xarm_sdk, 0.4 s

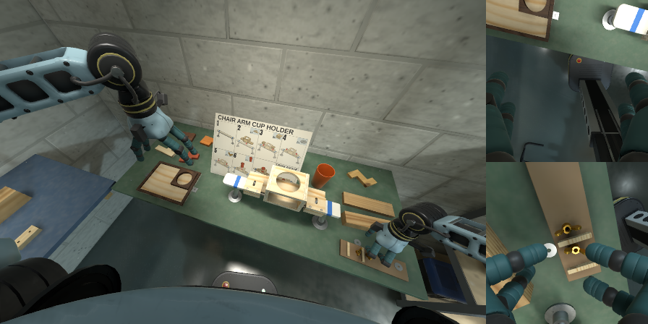R 292 -429 68, -12 0 -99, -85 52 10, 31, tips 19 -24 110, 19 23 110, -19 23 110, -19 -44 131. L 388 238 372, 0 0 -100, 0 -100 0, 112, tips 19 66 131, 19 -66 131, -19 -66 131, -19 66 131. Base. Camera 128 7 697, 62 7 -78, 11 -99 0
right.set_servo_cartesian([292.2, -429.4, 68.3, 174.0, -3.8, -120.8])
right.set_gripper_position(236)
right.move_thumb(18.5, -23.9, 110.1)
right.move_index(18.6, 23.2, 110.0)
right.move_middle(-18.6, 23.2, 109.6)
right.move_ring(-18.6, -43.9, 131.5)
left.set_servo_cartesian([388.2, 237.8, 372.5, 180.0, 0.1, 0.1])
left.set_gripper_position(850)
left.move_thumb(18.6, 66.1, 131.0)
left.move_index(18.6, -66.1, 131.1)
left.move_middle(-18.6, -66.1, 131.1)
left.move_ring(-18.6, 66.1, 131.0)
base.move(0.0, 0.0, 0.0)

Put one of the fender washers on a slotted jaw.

right.set_servo_cartesian([310.6, -428.0, 64.0, 176.1, 0.4, -144.3])
right.set_gripper_position(198)
right.move_thumb(18.5, -22.2, 109.0)
right.move_index(18.6, 21.2, 108.7)
right.move_middle(-18.6, 20.8, 109.2)
right.move_ring(-18.6, -26.8, 110.9)
left.set_servo_cartesian([388.1, 237.9, 372.5, 179.9, 0.1, 0.1])
